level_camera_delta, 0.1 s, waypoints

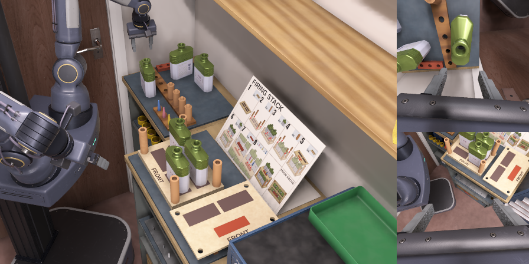R -275 860 848, 21 84 50, 93 0 -38, 110. L -218 1082 1713, -5 98 18, -96 0 -29, 58. Base. Camera 1300, 1 67 74, 100 -1 0

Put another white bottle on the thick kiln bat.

R500500500500500500500 L488517549502501501500 B500500500
